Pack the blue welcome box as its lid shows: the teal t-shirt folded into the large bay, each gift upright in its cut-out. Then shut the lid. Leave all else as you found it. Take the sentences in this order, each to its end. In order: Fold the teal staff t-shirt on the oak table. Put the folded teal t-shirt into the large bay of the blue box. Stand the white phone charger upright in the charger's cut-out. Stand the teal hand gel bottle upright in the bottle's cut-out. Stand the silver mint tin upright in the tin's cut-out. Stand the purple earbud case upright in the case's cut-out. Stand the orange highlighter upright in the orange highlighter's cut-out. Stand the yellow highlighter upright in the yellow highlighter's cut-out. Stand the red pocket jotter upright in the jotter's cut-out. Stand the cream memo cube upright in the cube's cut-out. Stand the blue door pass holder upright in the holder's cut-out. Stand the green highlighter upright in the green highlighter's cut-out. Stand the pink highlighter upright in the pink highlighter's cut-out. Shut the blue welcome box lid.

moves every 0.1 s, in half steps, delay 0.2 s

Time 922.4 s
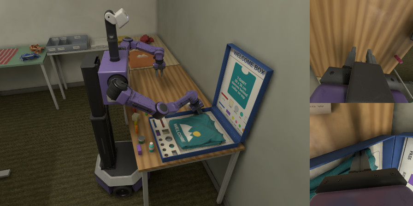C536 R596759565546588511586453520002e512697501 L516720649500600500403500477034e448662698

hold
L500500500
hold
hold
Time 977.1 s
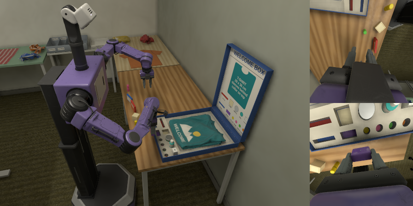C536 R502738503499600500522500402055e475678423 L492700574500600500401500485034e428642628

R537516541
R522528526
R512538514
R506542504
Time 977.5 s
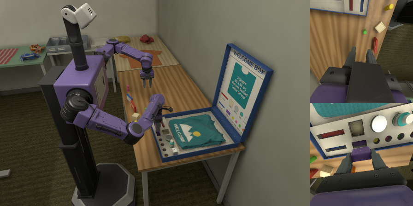C536 R509740511499600500522500402055e476677434 L492700574500600500401500485034e428642628

R502538502
R500524500
hold
hold
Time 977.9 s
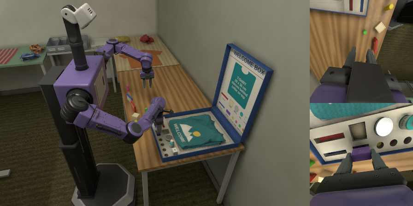C536 R509746511500600500522500402055e475680436 L492700574500600500401500485034e428642628

hold
hold
hold
R500500498
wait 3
R500502500
R500506500
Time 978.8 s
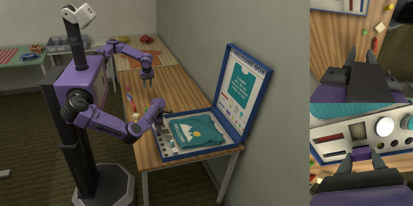C536 R509747511500600500522500402055e474680436 L492700574500600500401500485034e428642628

R500512500
R500516500
R500520500
R498522500
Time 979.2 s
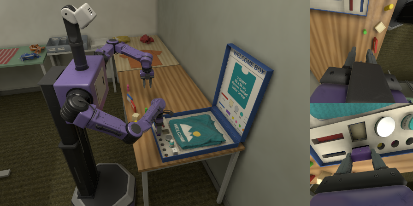C536 R509749511500600500522500402055e474681436 L492700574500600500401500485034e428642628

R498522500
R500520500
R500516500
R500512500
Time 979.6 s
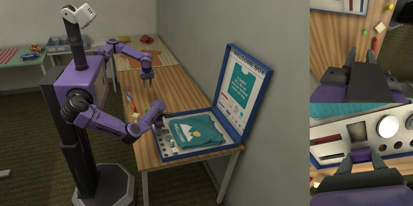C536 R509752511500600500522500402055e473682437 L492700574500600500401500485034e428642628

hold
hold
hold
R500500500500498500509
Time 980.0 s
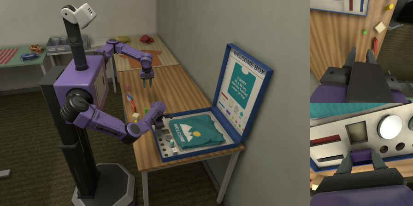C536 R509754511500600500522500402055e472683438 L492700574500600500401500485034e428642628

hold
hold
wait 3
R500486500
R500472498
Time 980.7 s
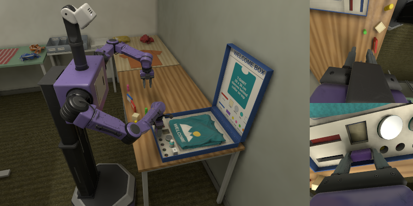C536 R509754511500600500523500403064e472683438 L492700574500600500401500485034e428642628

R500458498e508490488
R498450498
R496444500
R490442502500500500497
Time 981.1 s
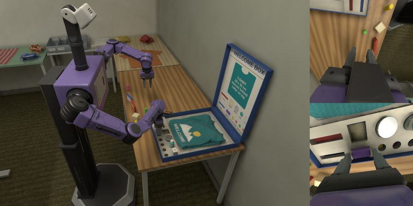C536 R509748511500600500523500403064e474681436 L492700574500600500401500485034e428642628

R472452506
R450466511500500500497
R430480513500500500497
R418488515500500500497
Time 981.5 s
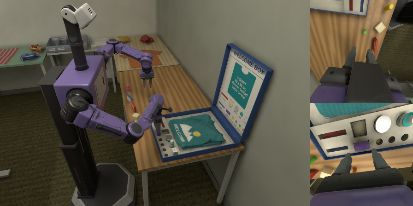C536 R505739512500600500523500403060e476678433 L492700574500600500401500485034e428642628

R412494517500500502497
R410494517500500502497
R410496517498500500497e488518506
R410494517500500500497
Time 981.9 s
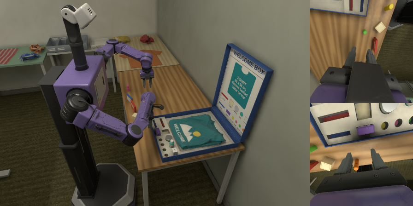C536 R490738515500600500523500403054e474680432 L492700574500600500401500485034e428642628

R416500515500500500497
R426506515500500502497
R448524511500500502497
R470542506500500500497
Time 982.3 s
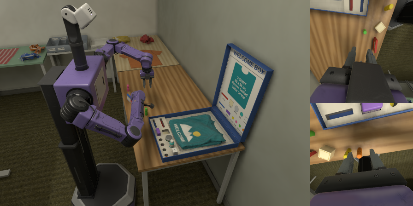C536 R477737518501600500523500403048e473683433 L492700574500600500401500485034e428642628

R486554502500500500497
R496556500500500500497
R500550500500500500497
R500540498500500500497
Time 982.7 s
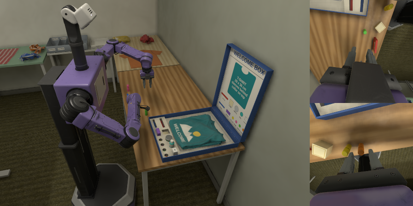C536 R471746519500600500523500403042e469687435 L492700574500600500401500485034e428642628

R500524500500500500497
R500510500500500500497
R500502500
hold
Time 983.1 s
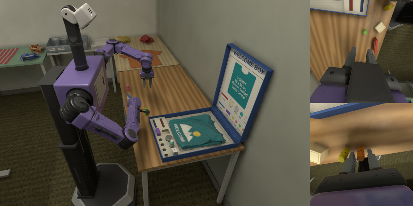C536 R471751519500600500523500403036e467689435 L492700574500600500401500485034e428642628

hold
R500500500500500500497
hold
R500500500500500500497
hold
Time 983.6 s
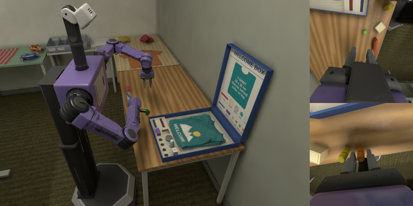C536 R471751519500600500523500403033e467689435 L492700574500600500401500485034e428642628

R500500500500500500497
hold
R500500500500500500497
hold
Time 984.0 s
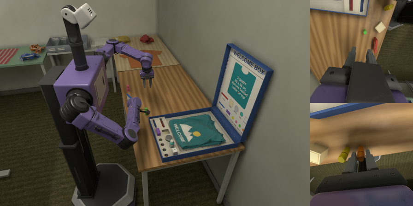C536 R471751519500600500523500403027e467689435 L492700574500600500401500485034e428642628

R498500498500500500497
hold
R500500498500500500497
hold
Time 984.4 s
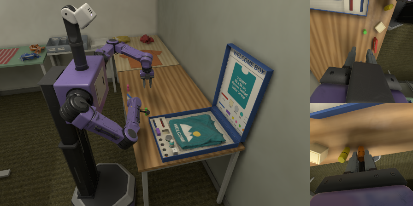C536 R471751519500600500523500403022e467689435 L492700574500600500401500485034e428642628

R500500500500500500497
hold
R500500500500500500497
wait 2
R500486500
R500472500
R500458500
R500452500
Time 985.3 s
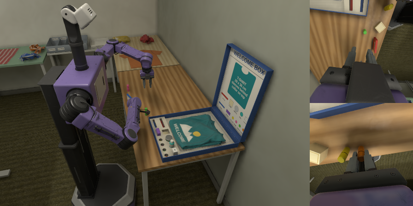C536 R471750519500600500523500403021e468688435 L492700574500600500401500485034e428642628

R500446498
R504442496
R512446486e516480486
R522456476
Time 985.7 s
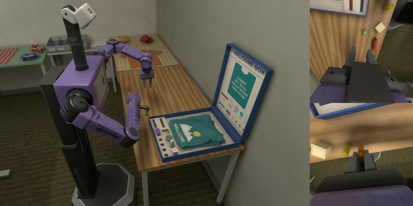C536 R471741519500600500523500403021e471684435 L492700574500600500401500485034e428642628

R535472459
R547484447
R557494435
R561498431
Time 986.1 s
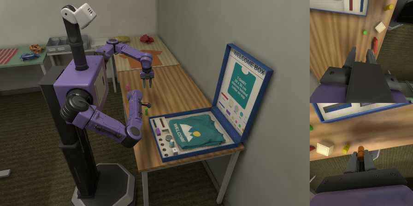C536 R476734514500600500523500403021e474681429 L492700574500600500401500485034e428642628

R563500427
R563500425
R565500425
R567500425
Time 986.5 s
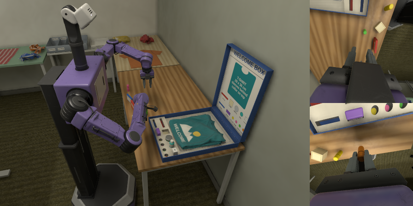C536 R486734501500600500523500403021e473678417 L492700574500600500401500485034e428642628

R567500425
R567500423e485488450
R563500425
R561500427
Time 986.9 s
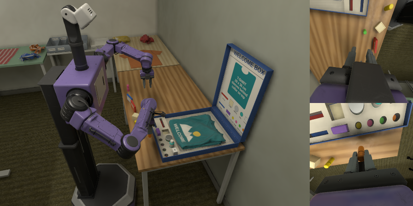C536 R498734488500600500523500403021e472675407 L492700574500600500401500485034e428642628

R561500431
R559500433
R555502435
R551504439
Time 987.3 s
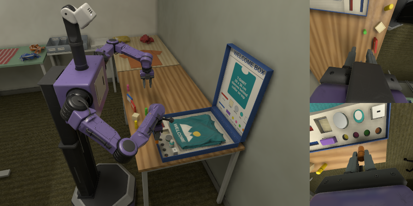C536 R509734475500600500523500403021e470673401 L492700574500600500401500485034e428642628

R543510449
R535516459
R524526474
R514534484
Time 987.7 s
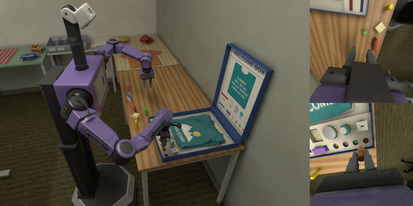C536 R518735465500600500523500403021e469671397 L492700574500600500401500485034e428642628

R508538492
R504534496
R502522500
R500510500
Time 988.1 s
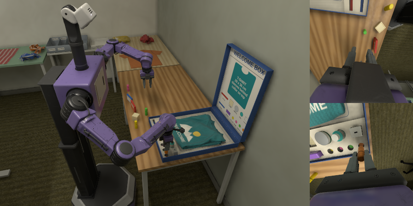C536 R521741462500600500523500403021e468673398 L492700574500600500401500485034e428642628

hold
hold
R500504500
R500508500
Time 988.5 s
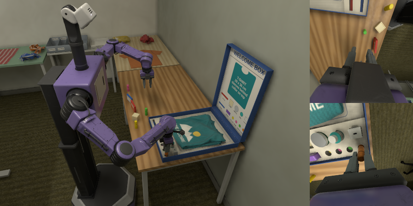C536 R521743462500600500523500403021e468674398 L492700574500600500401500485034e428642628

R500512500
R500516500
R498520500
R498522500
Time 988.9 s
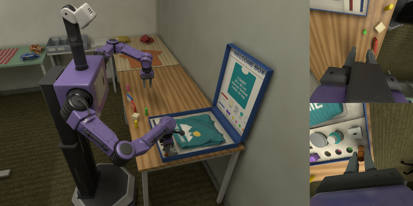C536 R521745462500600500523500403021e468674399 L492700574500600500401500485034e428642628

R500520500e494516506
R500518500
R500516500
R500512500
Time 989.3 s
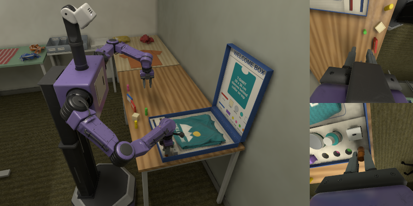C536 R521748462500600500523500403021e467677400 L492700574500600500401500485034e428642628

R500508500
hold
hold
hold
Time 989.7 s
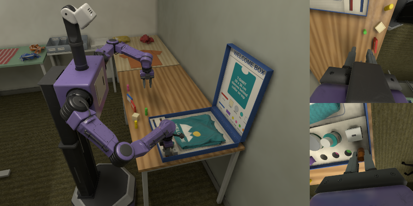C536 R521750462500600500523500403021e467677400 L492700574500600500401500485034e428642628

R500500500500500500508
hold
hold
hold
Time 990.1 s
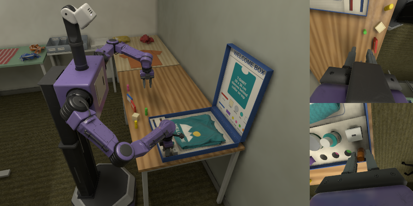C536 R521750462500600500523500403029e467678400 L492700574500600500401500485034e428642628

hold
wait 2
R500486500
R500472500
R500458500
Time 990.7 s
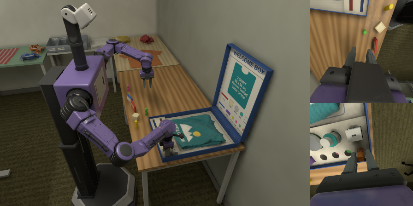C536 R521750462500600500523500403029e467677400 L492700574500600500401500485034e428642628

R498454500
R496450504
R492448508
R486454520
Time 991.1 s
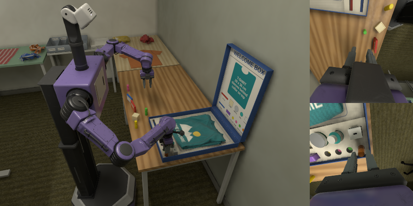C536 R521742462500600500523500403029e468674398 L492700574500600500401500485034e428642628

R476462532
R465476549
R457486559
R449492569
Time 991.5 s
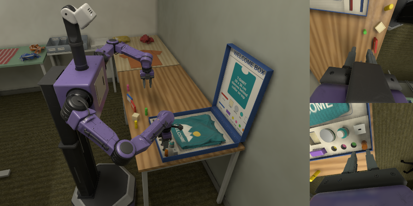C536 R518735466500600500523500403029e469672398 L492700574500600500401500485034e428642628

R445496573500500500503e509518536
R441498579
R439498581502500500504
R439496583
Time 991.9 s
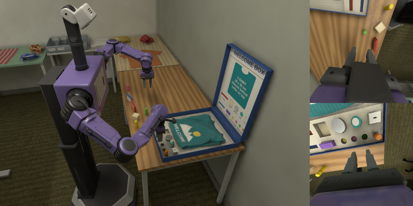C536 R508734480500600500523499403032e471674404 L492700574500600500401500485034e428642628

R437496583
R437496585
R437498585
R437498585
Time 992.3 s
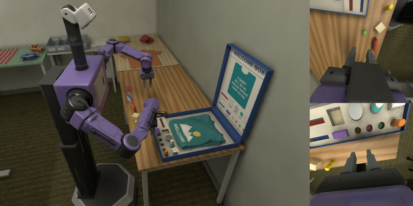C536 R498733493500600500523500403033e473676411 L492700574500600500401500485034e428642628

R437498583500500500503
R437496583e501516576
R439496583
R441496581
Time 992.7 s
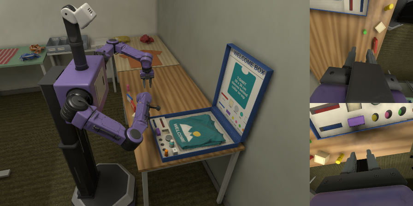C536 R487733508500600500522500403036e475678423 L492700574500600500401500485034e428642628

R443498577
R447502569
R453508561
R465522547
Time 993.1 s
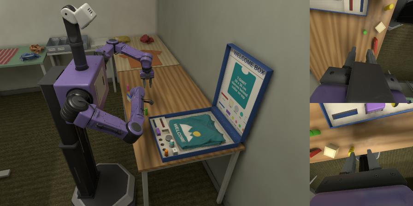C536 R475733524500600500522500403036e474680440 L492700574500600500401500485034e428642628

R475536534
R486550520
R492558510
R498558502
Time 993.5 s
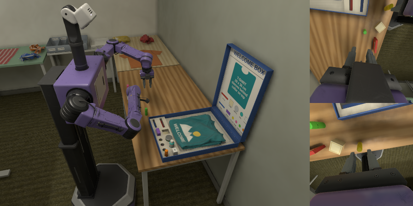C536 R470738531500600500523500403036e471683447 L492700574500600500401500485034e428642628

R500554500
R500546498
R500538500
R500524500
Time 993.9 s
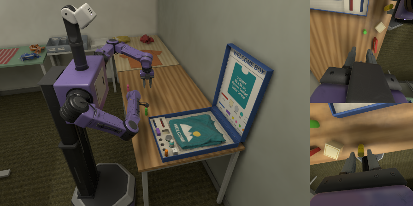C536 R470748531500600500523500403036e467687448 L492700574500600500401500485034e428642628

R500512500
hold
hold
hold
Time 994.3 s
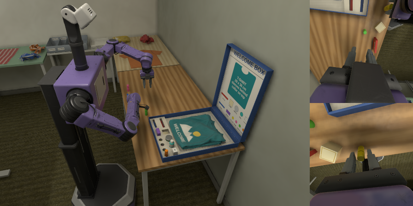C536 R470751531500600500523500403036e466688448 L492700574500600500401500485034e428642628

R500500500500500500497
hold
R500500500500500500497
hold
R500498498500500500497
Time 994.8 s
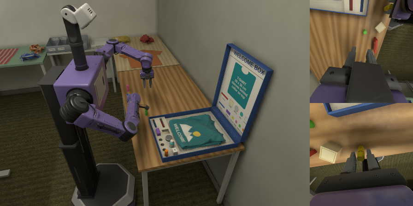C536 R470751531500600500523500403033e466688448 L492700574500600500401500485034e428642628

hold
R500500500500500500497
R500500500
R500500500500500500497
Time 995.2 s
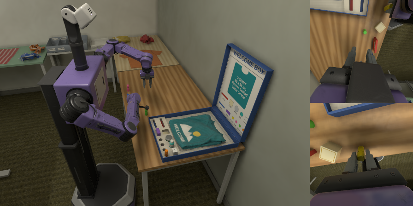C536 R470751531500600500523500403024e466688448 L492700574500600500401500485034e428642628

hold
R500500500500500500497
hold
R500500500500500500497
hold
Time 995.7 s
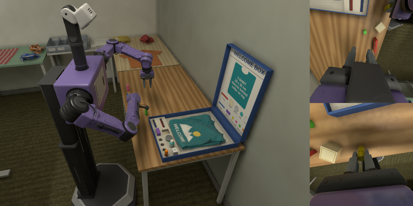C536 R470751531500600500523500403021e466688448 L492700574500600500401500485034e428642628

R500500500500500500497
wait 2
R500486500
R500470500e506494498
R500454500
R500446498
R502440496
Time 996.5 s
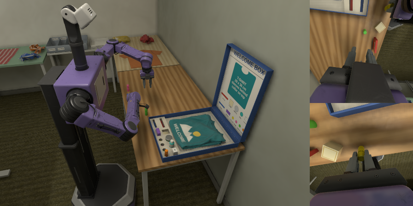C536 R470747531500600500523500403021e467687447 L492700574500600500401500485034e428642628

R506438494
R520446484
R536460469
R553478453
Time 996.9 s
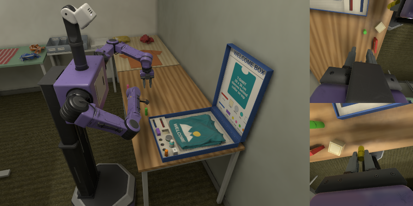C536 R471736530501600500523500403021e471682446 L492700574500600500401500485034e428642628

R567490443
R575498437
R579500435
R577500435
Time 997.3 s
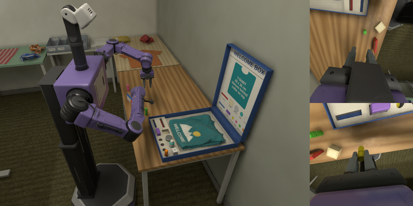C536 R480734523500600500523500403021e474680440 L492700574500600500401500485034e428642628

R577500435
R577500435e503492452
R575500435e501492456
R573500437
